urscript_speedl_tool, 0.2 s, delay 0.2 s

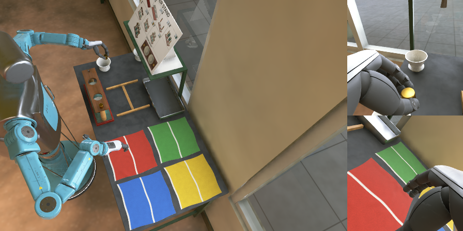R -164 1326 532, 0 100 0, 89 0 46, 87, tips 15 -4 124, 21 97 126, 4 97 125. L -294 1331 1180, 53 80 -28, -46 0 -89, 16, tips 16 -31 124, 21 -62 125, 4 -62 125. Base. Camera 1500, 9 86 50, 99 -10 0

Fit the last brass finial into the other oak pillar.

speedl(in_tool([0.000, 0.000, 0.000, 0.00, 0.00, 0.00]), a=5) # right
rq_move(23) # right
set_thumb([0.000, 0.000, 0.000]) # right
set_index([0.000, 0.000, 0.000]) # right
set_middle([0.000, 0.000, 0.000]) # right
speedl(in_tool([0.041, 0.070, -0.046, -0.30, -0.01, 0.41]), a=5) # left
rq_move(253) # left
set_thumb([0.000, 0.000, 0.000]) # left
set_index([0.000, 0.000, 0.000]) # left
set_middle([0.000, 0.000, 0.000]) # left
set_base([0.000, 0.000, 0.00])
